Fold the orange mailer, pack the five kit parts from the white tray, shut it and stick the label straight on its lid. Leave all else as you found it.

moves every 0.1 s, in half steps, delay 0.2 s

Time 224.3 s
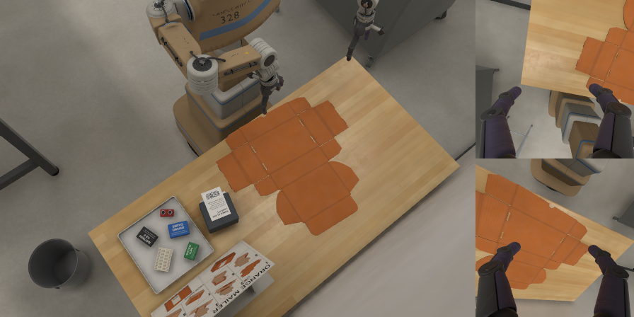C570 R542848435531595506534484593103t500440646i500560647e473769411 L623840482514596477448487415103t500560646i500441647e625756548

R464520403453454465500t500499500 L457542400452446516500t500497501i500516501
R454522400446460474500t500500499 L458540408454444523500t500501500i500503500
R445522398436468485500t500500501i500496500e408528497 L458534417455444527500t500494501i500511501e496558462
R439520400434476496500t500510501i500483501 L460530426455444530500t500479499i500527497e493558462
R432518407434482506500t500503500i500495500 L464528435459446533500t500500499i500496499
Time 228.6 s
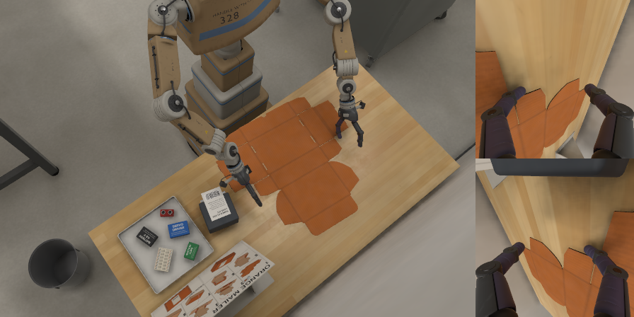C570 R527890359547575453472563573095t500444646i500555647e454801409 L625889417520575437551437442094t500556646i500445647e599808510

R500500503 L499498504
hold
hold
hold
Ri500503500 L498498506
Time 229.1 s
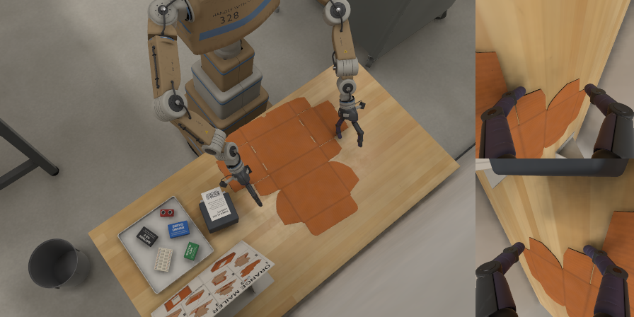C570 R527890359547575453472563573094t500444646i500554647e454801409 L625890417520575437551437442094t500556646i500445647e598808509

L498500506
hold
Ri500504500 Li500499500
hold
Li500498500
L498498506
R501498511i500504500 L490496518
R502498523i500505500 L485494529i500497500
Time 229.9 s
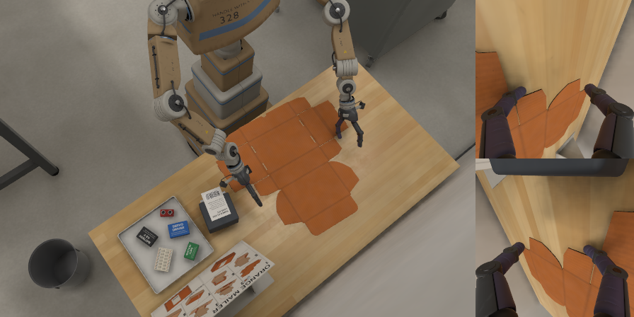C570 R527890359547575453472563573094t500444646i500554647e454801409 L625890417520575437551437441093t500556646i500446647e598809509

R502496528 L488492535i500496500
R502494528i500506499 L493494536
R501496527 L495496549502498501500
R501498527500498500500i500505499 L495498559i500499500
R501498538502496501500 L494498566503498503500e540484540
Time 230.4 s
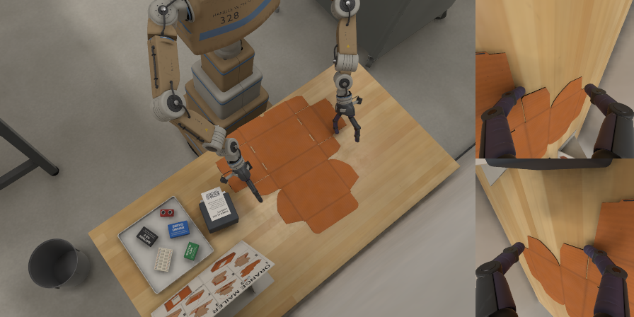C570 R528890364547575453472563572096t500444646i500556647e452800408 L622890425520575437551437442095t500556646i500444647e609805518

R501498548502496501500e501494498 L494498569503496503500i500500499e536484538
R501498554502496501500 L494500569505496504500
R503500555504494501500 L495502567506498505500
R504502556506494502500i500504499 L496502566506498505500i500498500
R503502555505494504500 L495502564509498505500i500497500
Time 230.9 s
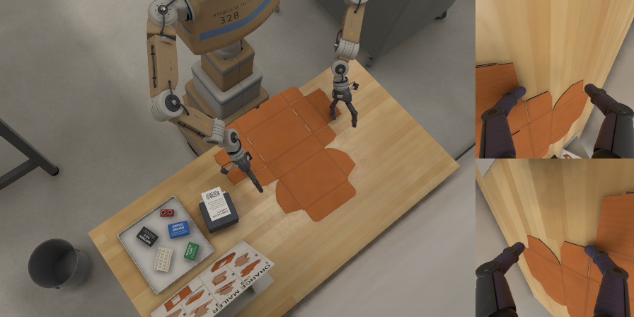C570 R528890375548576455469562572095t500444646i500555647e451799408 L620890442521577440554440442093t500556646i500446646e620802530

R503502555506494505500 L494502566509500505500
R504502554509494505500i500507499 L495502564509500505500i500496500
R506502555509494505500 L496502554509498505500
R505502552509494505500i500508499 L497502537506498505500i500495500
R503504542506494505500i500509499 L499502520503500503500
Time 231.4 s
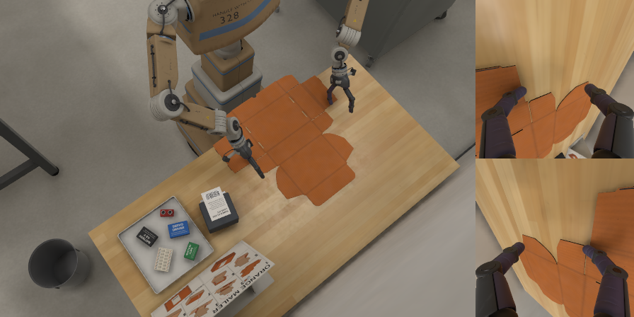C570 R529890389547580463463556574093t500444646i500553646e452799408 L619891459518582446558447439093t500556646i500446647e625799541

R502504531505496504500
R500502518503498503500i500510499 Li500495500
hold
Ri500511499 Li500494499
Ri500512499 Li500493499
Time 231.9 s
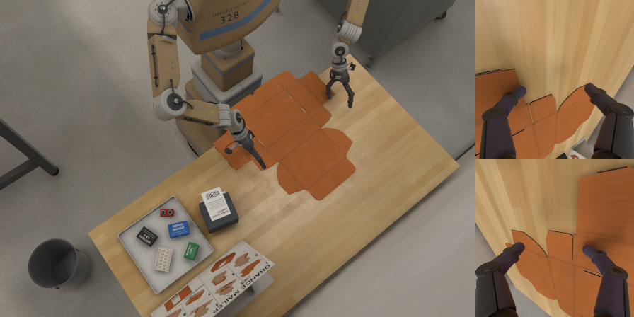C570 R530891397545583468458551575093t500444646i500553646e453799408 L619891463517583447559449438093t500556646i500446647e626799542

R499502502 L497500500
R497502492500498500500i500513499 L490500494500498500500i500493499
R494502482 L483500486500494500500i500492499
R491502474500498500500 L477500480498492499500
R486504470498496499500 L477498480498494499500
R486506470497496500500 L482498482500500500500
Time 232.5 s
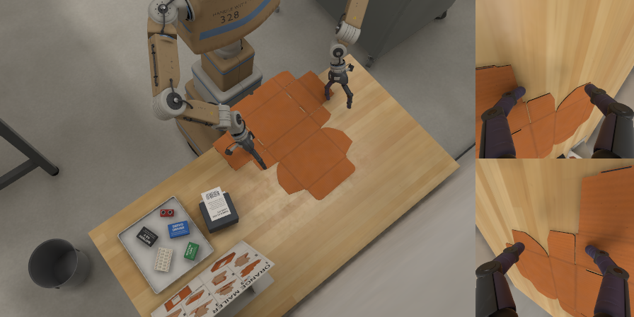C570 R530890395546584470457550575099t500444646i500559646e453798408 L616891461518583448562449440096t500556646i500443647e624800539

R488506468497496500500i500504500 L489498485500508500500
R488506468496496499500i500503500 L490498487498512499500i500497499
R487508473494496500500i500501500 L491498489498510499500i500498500
R477508490494502500500i500500501 L492500493500506500500i500499500
R464506508494508500500i500499501e482502500 Li500501500
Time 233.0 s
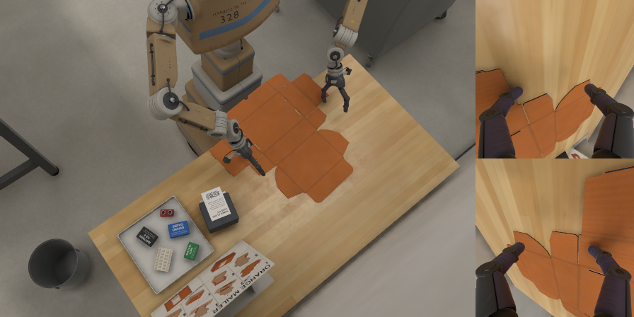C570 R528890388547584473455549574101t500444646i500561646e450797407 L613891457515584447558449436098t500556646i500441646e623800536

R460506521496510499500i500501500e476502500
R462504526496510499500i500504499e476502500 Li500502500
R474502518i500506499 Li500502501
Ri500507499 L500498500498500499500i500502501
Ri500508499 Li500502501
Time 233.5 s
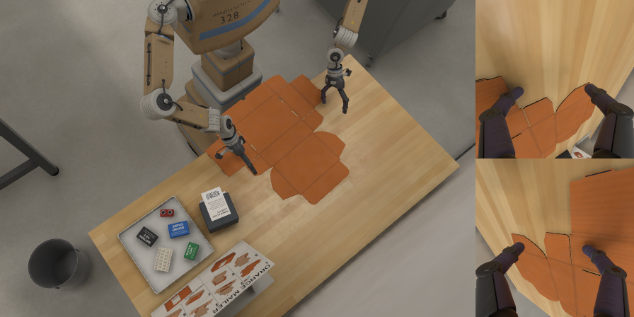C570 R520891392545583468461551577092t500444646i500552647e445796407 L613891457515584447557450436097t500556646i500442646e623800536

Ri500509499
L496498502
R498502490500498500500i500510499 L484496500498494499500i500501500e493498484
R498502477500494500500i500511499 L471496496498486499500e487504475
R498502469497492500500i500510499 L464498493500484500500
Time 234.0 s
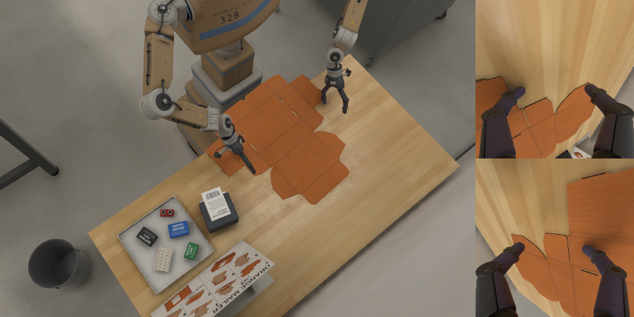C570 R521891392545584468460550577094t500444646i500554647e445796407 L612891456516583447558449437094t500556646i500445647e622800535

R496504468497492500500 L467498493500486500500
R497506466497492500500i500505499 L479498487500498500500
R497506466496492499500i500503500 L489498480500510500500
R497508466494492500500i500500501 L494498476500516500500
R495508469494492500500i500498501 L495496478500516500500i500499500
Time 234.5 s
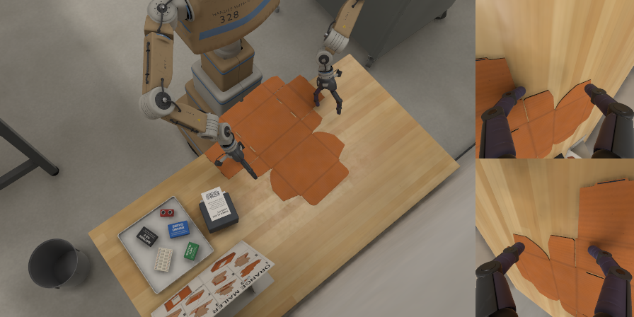C570 R521890384547584473454549574103t500444646i500563645e445795407 L605892453518583448561449439094t500556646i500445647e619802529

R479506490496500499500i500497502 L496496486500510500500
R461506511494512498500i500496502 L498496496
R452504525494516498500i500498501
R454502529496516499500
R470500519
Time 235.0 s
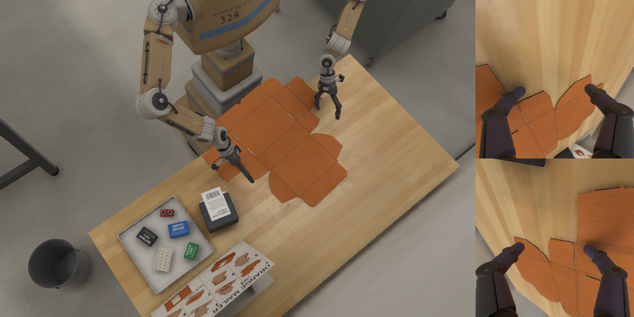C570 R515891384546584470458550576092t500443646i500552647e440795407 L605891450514584447557449435094t500556646i500445647e619801528

Ri500506499
Ri500507499
Ri500508499
Ri500508499
Ri500509499
L500498500
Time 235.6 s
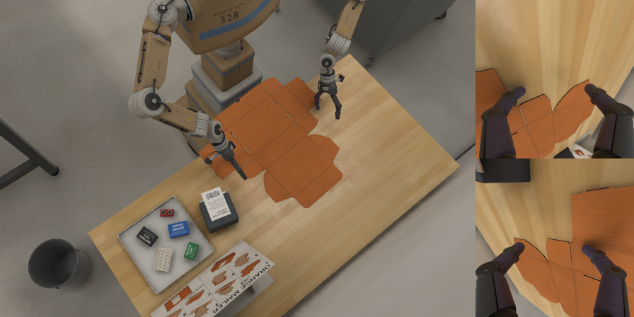C570 R512891386545583467461551577092t500444646i500552647e437795408 L605891450515584447557449436095t500556646i500445647e619801528

Ri500510499 L500500500
hold
Ri500511499
Ri500511498
Ri500512498
R497502503 L492490503500494500500
Ri500512498 L477478509500482500500
L460476513498480499500
Ri500513498 L447486515498488499500
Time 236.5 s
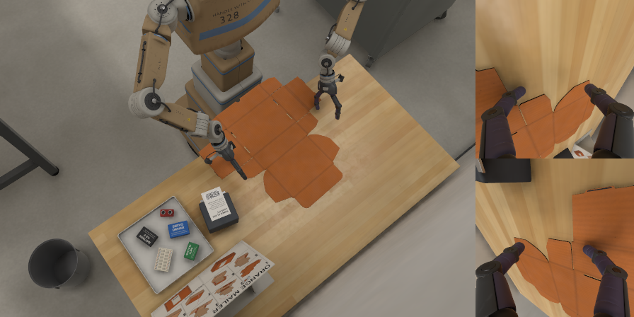C570 R512891386545583467461551577093t500444646i500553647e437795408 L604890450516584448559449437094t500556646i500445647e618801527

L454500513
Ri500513498 L472510508
Ri500514498 L488514505
R497506503 L493514505
R502506510499502502500 L501510508
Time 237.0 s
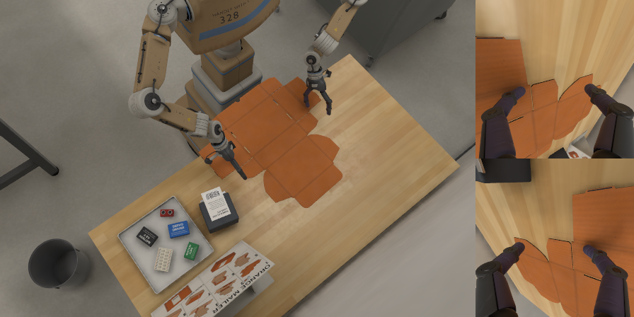C570 R512891386545583467461551577094t500444646i500554647e437795408 L594890453520583449564449442095t500556646i500445647e615804524

R510506519i500515497 L514506515500502500500
R521506531500504500500 L530504520501504498500
R530506542i500516497 L542504525501506498500i500495500e523486528
R532506546498506499500 L545504528498506499500e525486532
R532506546498506499500 L545502528498506499500i500493500
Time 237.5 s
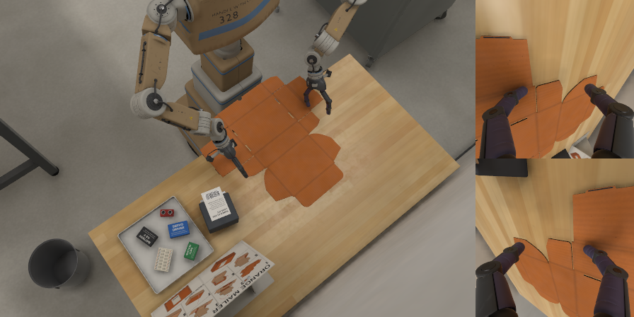C570 R515891391543584467462550578095t500444646i500555646e441796407 L598891456519584449563449441091t500556646i500449647e618803528

R530506545498506499500e543514502 L548502530500506497500i500492499
R532506543498506499500 L546502529500506500500i500491499
R530506542498506499500i500514499 L540504527500506500500i500491499
R527506539498506499500 L536504526500506497500
R519506530 L527504521i500491499
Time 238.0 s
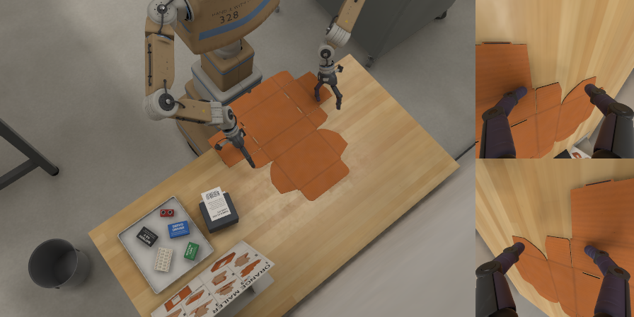C570 R522891400542584465466550579095t500444646i500555646e450799408 L608891461516584448561450438092t500556646i500447646e624799538

Ri500515498
Ri500516498
Li500491499
Ri500517498
R502494510501498496500t500512500i500492500 L505486504t500487500i500511500
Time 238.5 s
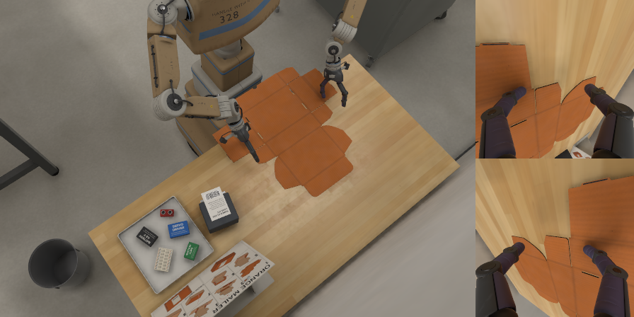C570 R525891405541584464467550580094t500444646i500554647e453800408 L612891464516584447559450437093t500556646i500446646e625798541

R505472522505490494500t500513500i500490500 L506454502499500502500i500512500
R505466541515480489500i500489500 L504444495495492515500i500513500
R501480567524466484500t500506500i500489500 L502468491493478533500t500495500i500512500
R498496582530456481500i500488500 L502494489491470547500i500511500
R498502588532454478500t500503500i500488500 L503502490490468552500t500497500i500505500
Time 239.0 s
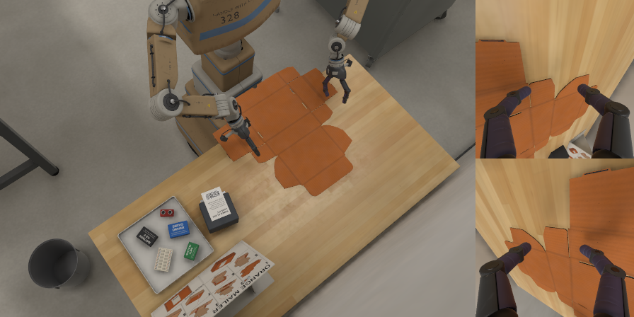C570 R526886412548584476461545580074t500456646i500546647e446798407 L613884463512584447566453441070t500543646i500456646e627795544

R499504587534454479500t500505500i500495500 L505500488490466552500t500494500i500505500
R501504588534452479500t500504500i500495500 L506500490490466552500t500496500i500503500
R501506585534456479500t500505500 L503502490490468552500t500495500
R500514579534460482500t500505500 L502502491490468552500t500499500
R500526558529474488500t500503500i500496499 L502502491490466552500t500493499i500510498
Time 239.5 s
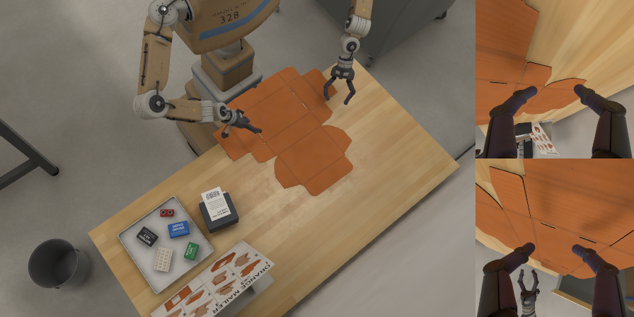C570 R527888436563574524435532569057t500462646i500535647e439802409 L614884460490579439595489470056t500538646i500465646e627801551

R499538526520494499500t500509498i500487497e526532509 L503504490490466552500t500497500i500501500e491530511
R498540506510504503500t500501500i500501500e522526508 L503504490488468551500t500493499i500509499e489534509
R497530500 L501502490488468551500t500501500i500496501e487538510
R497516500t500497501i500507501 L501502490490466552500
R499506502500500500500 L501502490490466552500t500503501
